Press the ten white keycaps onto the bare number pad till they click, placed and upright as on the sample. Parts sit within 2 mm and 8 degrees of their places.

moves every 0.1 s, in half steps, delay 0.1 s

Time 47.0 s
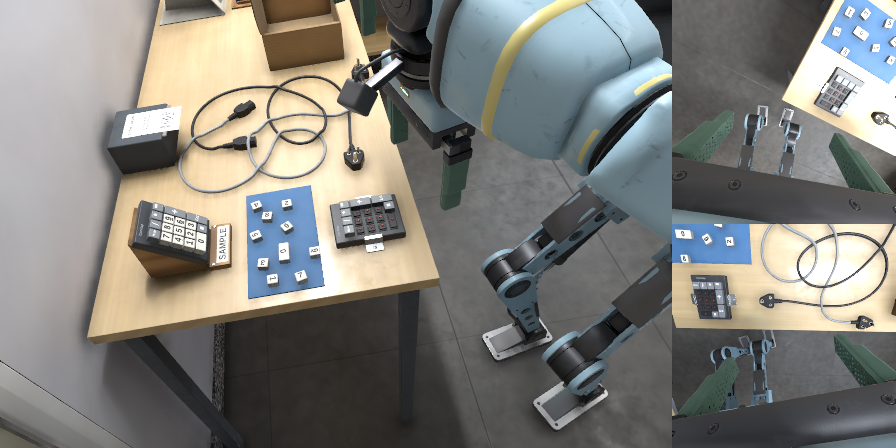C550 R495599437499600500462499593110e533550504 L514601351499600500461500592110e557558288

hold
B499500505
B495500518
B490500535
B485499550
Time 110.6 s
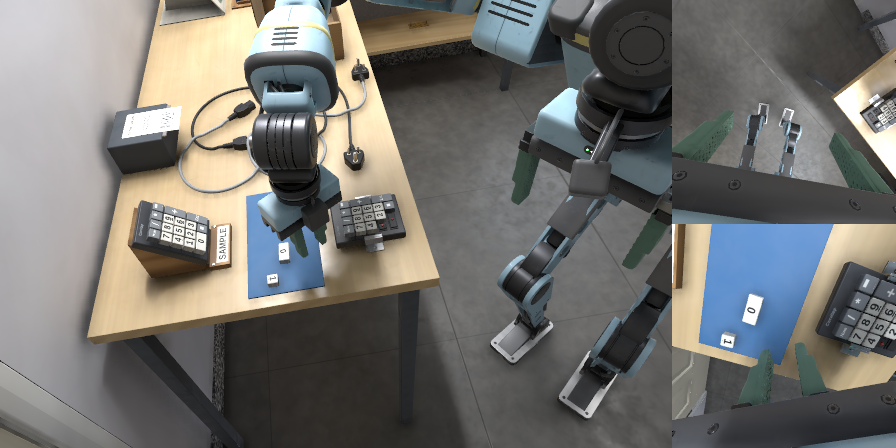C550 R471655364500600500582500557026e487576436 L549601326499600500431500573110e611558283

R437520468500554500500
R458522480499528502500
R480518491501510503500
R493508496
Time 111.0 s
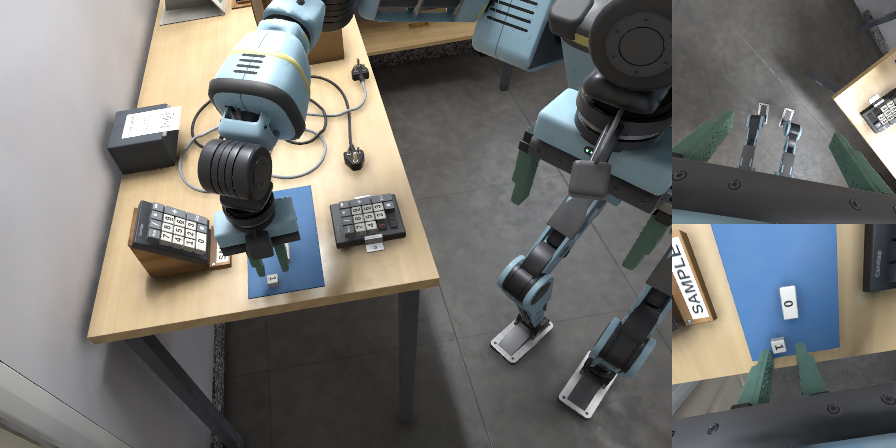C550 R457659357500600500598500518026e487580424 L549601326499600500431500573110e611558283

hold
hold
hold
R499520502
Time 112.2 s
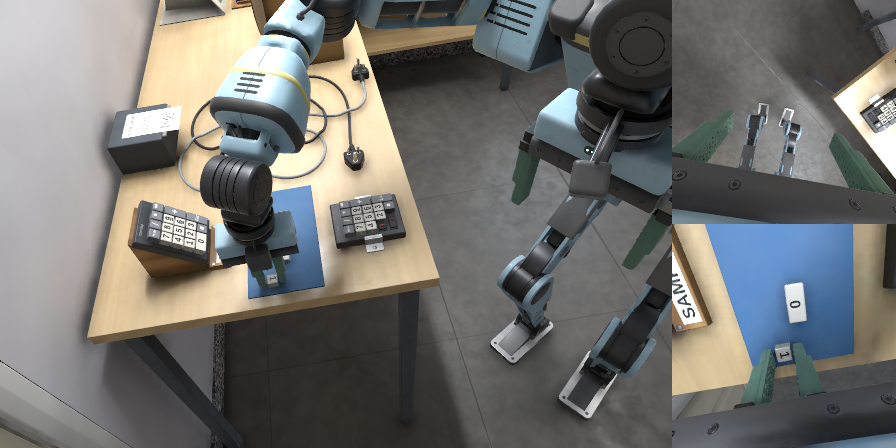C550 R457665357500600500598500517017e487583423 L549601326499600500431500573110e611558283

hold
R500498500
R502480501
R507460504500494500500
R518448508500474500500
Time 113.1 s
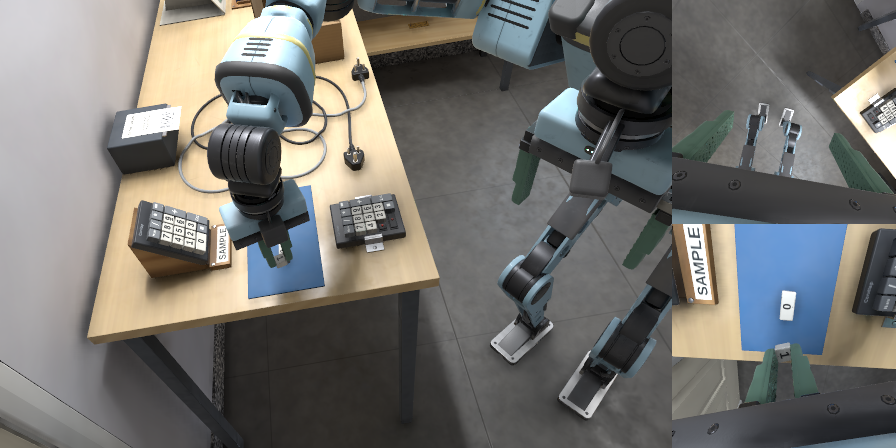C550 R463654360499600499587501550016e487577431 L549601326499600500431500573110e611558283

R549500524501402498500
R547500523500402500500
R550500522500400500500
R549502524500400500500
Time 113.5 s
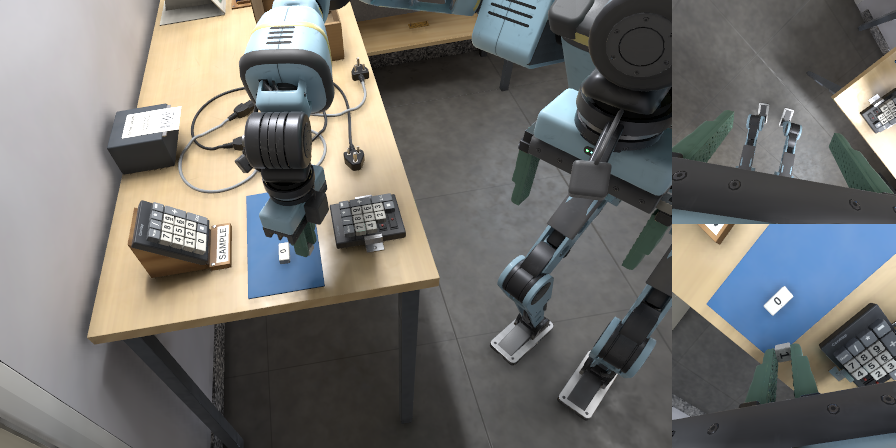C550 R474654365499600499522501598016e487577440 L549601326499600500431500573110e611558283

R549502524500400500500e501506531
R549500524500402500500e501508526
R550500522501400498500e501508526
R548500521501400498500
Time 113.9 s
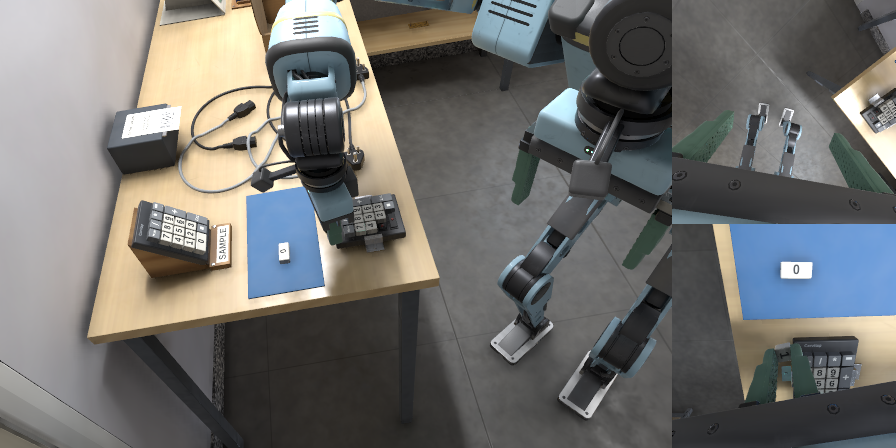C550 R484654370499600499458500591016e487578445 L549601326499600500431500573110e611558283

R549502524500400500500
R549500524500402500500
R549502524500404500500e503506515
R545506522500414500500e502508517
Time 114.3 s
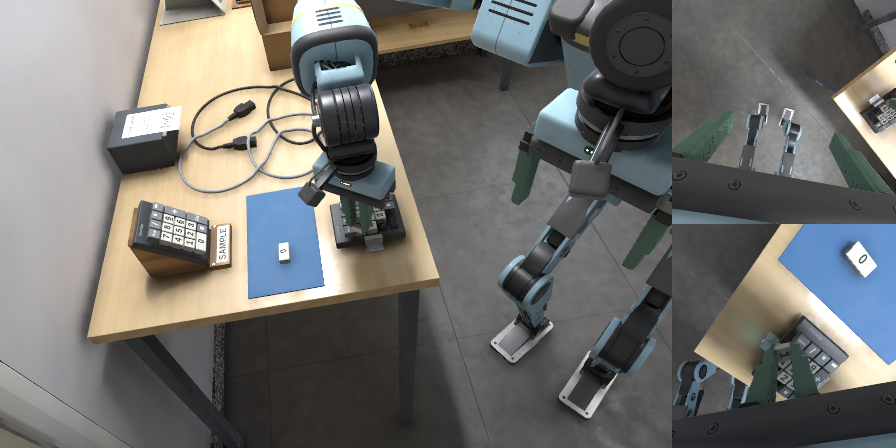C550 R494654374500600499408500539016e488578450 L549601326499600500431500573110e611558283

R538510518500430500500e501506510
R526510511501456498500e500504504
R515510506501480498500e499506502
R507506504500494500500
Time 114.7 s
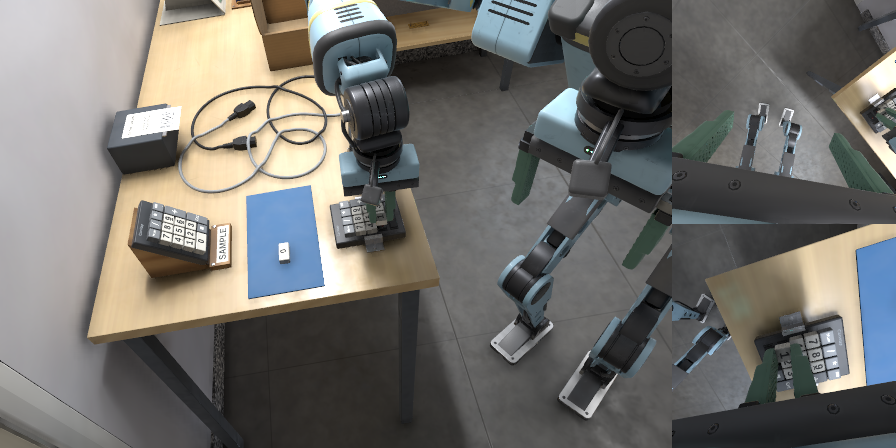C550 R503655378500600499401500487016e488580452 L549601326499600500431500573110e611558283

hold
hold
hold
R498510499
R498518499
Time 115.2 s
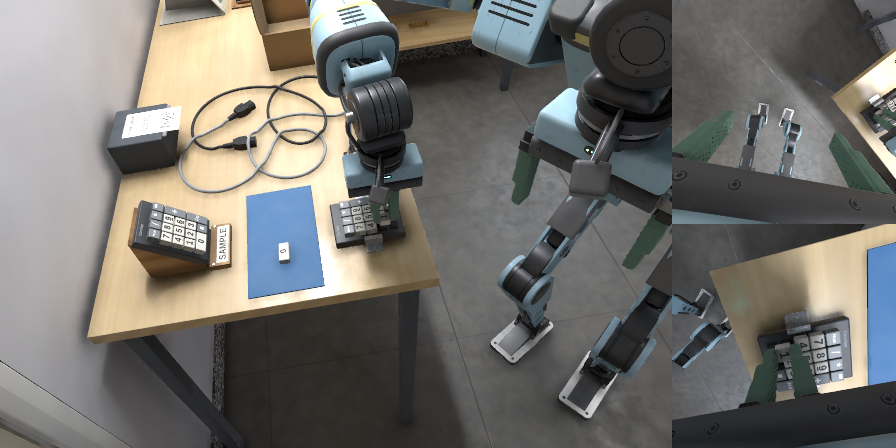C550 R503656379500600499401500486016e488581452 L549601326499600500431500573110e611558283

R496516502
R495510504
R496508502
R499508502
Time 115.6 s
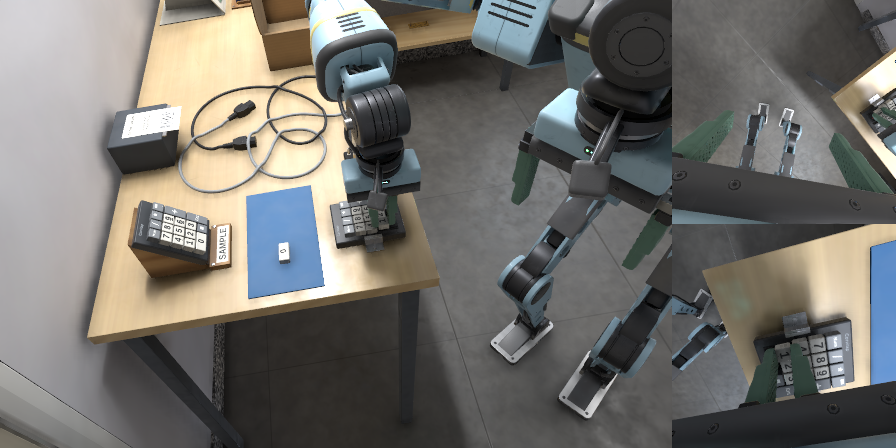C550 R503659379500600499401500486016e488581452 L549601326499600500431500573110e611558283

R500504500
hold
hold
R500500500500500500510
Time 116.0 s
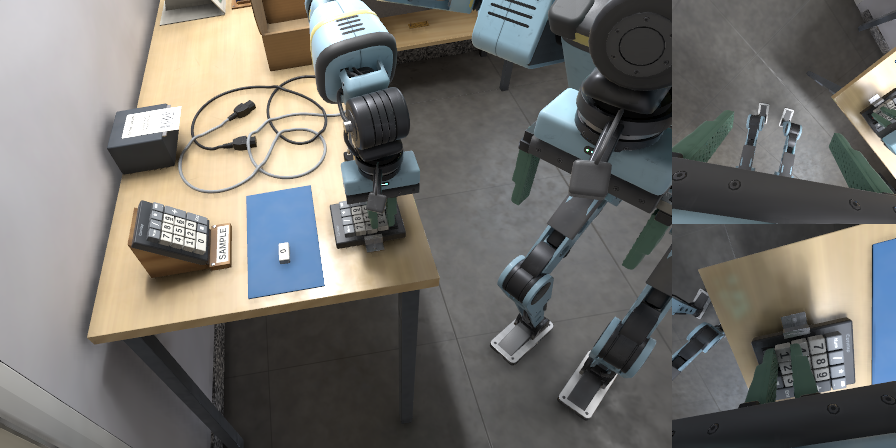C550 R502660379500600499401500486016e488582452 L549601326499600500431500573110e611558283

hold
hold
hold
R503496499
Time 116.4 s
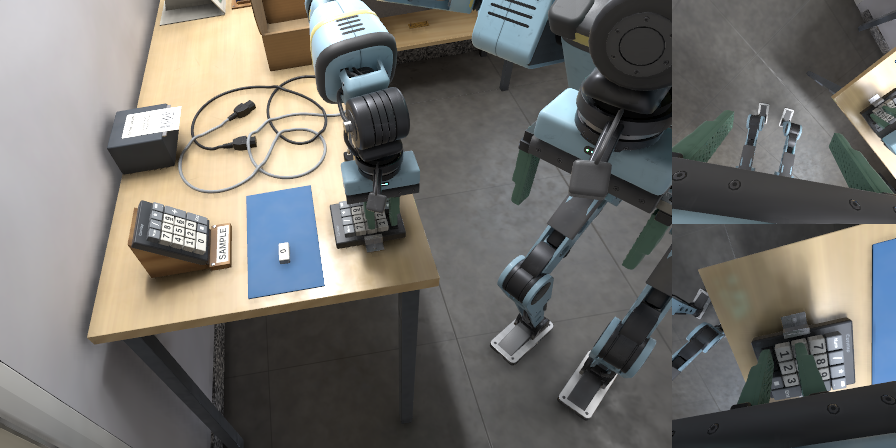C550 R502660379500600499401500486026e488582452 L549601326499600500431500573110e611558283

R507490500
R513490501
R522498501
R520506502
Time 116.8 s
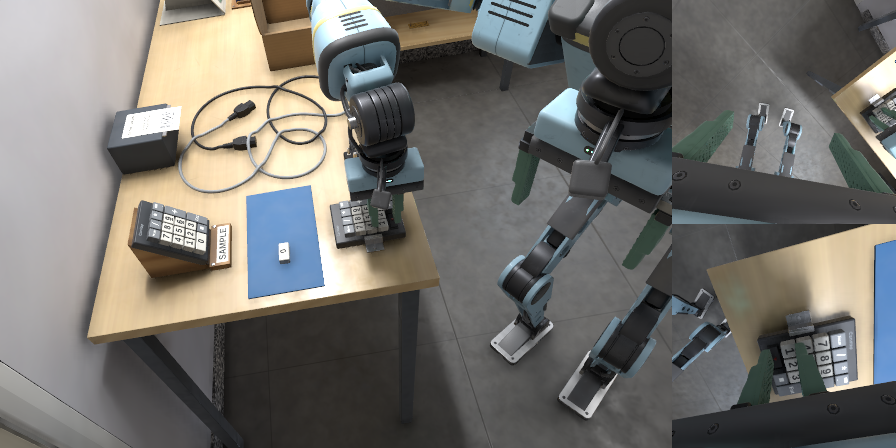C550 R505658379500600499401500486026e488581452 L549601326499600500431500573110e611558283

R511514502
R503520499
R500524500
R500528500
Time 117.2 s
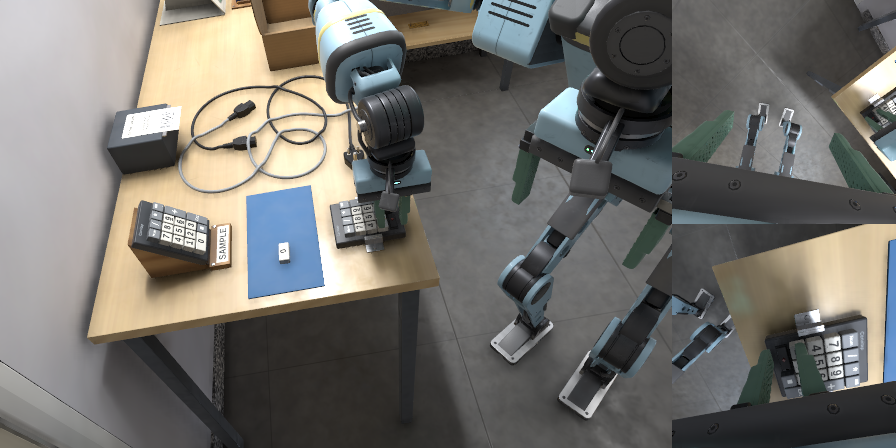C550 R507660379499600499401499486026e488581451 L549601327499600500431500573110e611558283

hold
hold
R500504500
R497482498e501500510
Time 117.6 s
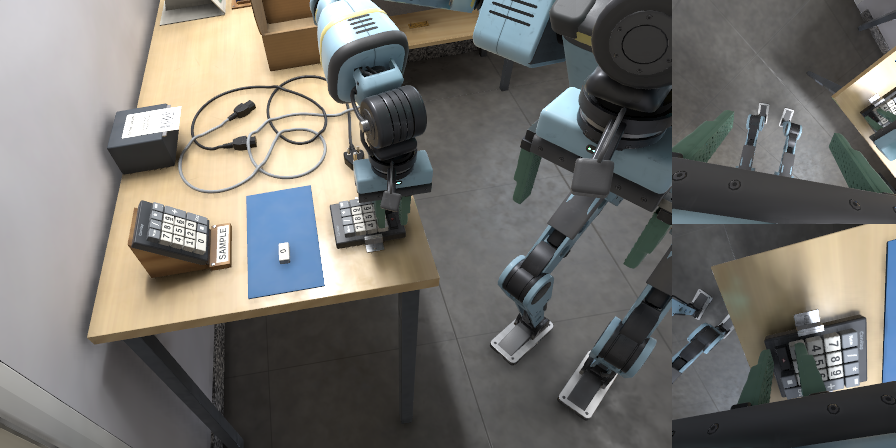C550 R507660379498600499401498486026e488581451 L549601327499600500431500573110e611558283

R474470494
R446470489
R413484482500502500500
R389494477500504500500
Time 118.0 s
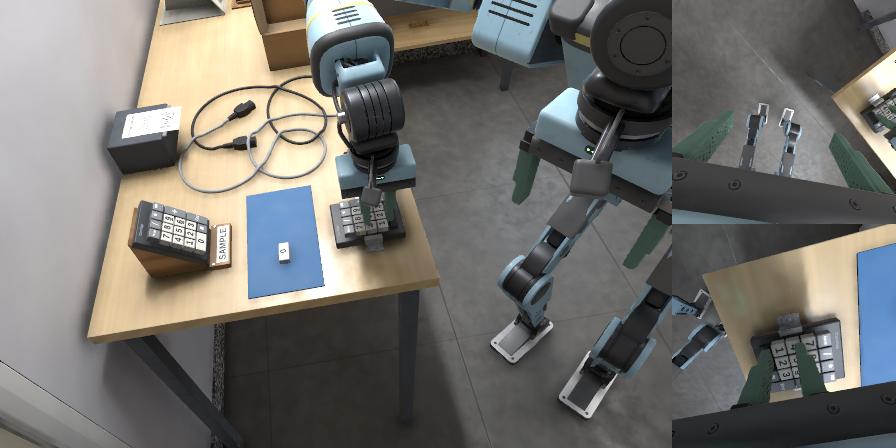C550 R495655377500600500401500487026e488580452 L549601326499600500431500573110e611558283

R380500476500504500500
R381500477e494508471
R391508481500502500500e492514465
R406516482e493514461
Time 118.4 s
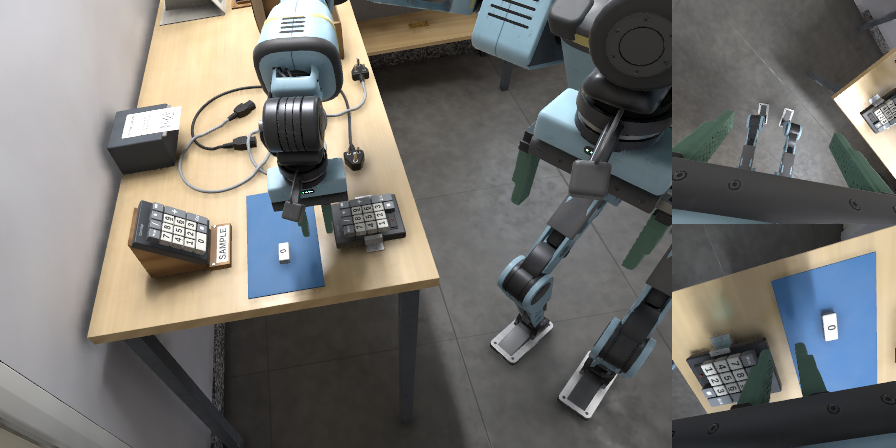C550 R470656372500600500401500489026e487582446 L549601326499600500431500573110e611558283

R435520485499502502500e495512469
R461522491e496514479
R482514494
hold
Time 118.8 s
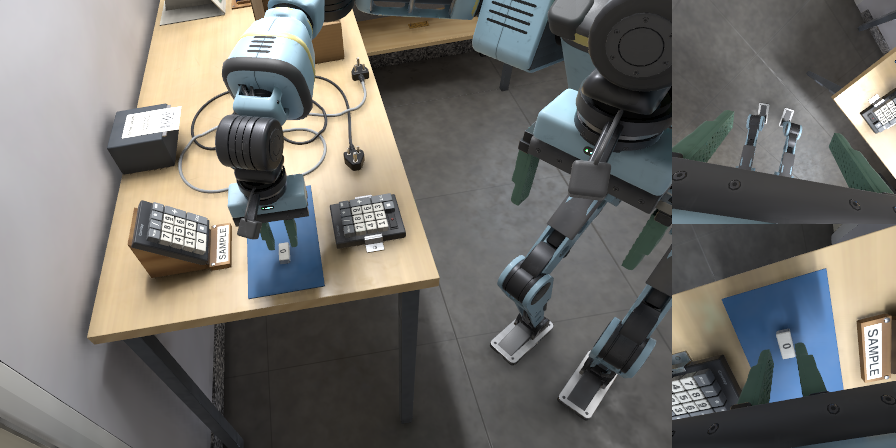C550 R460660370500600500401500490026e486584441 L549602326499600500431500573110e611559283

hold
hold
R502518501
R500532500
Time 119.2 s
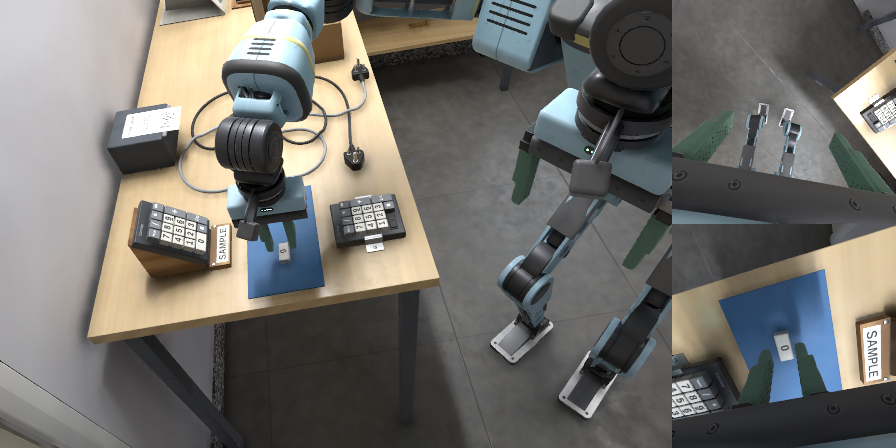C550 R460660370500600500401500490026e486584441 L549601326499600500431500573110e611558283

R500526500
R500510500
hold
hold
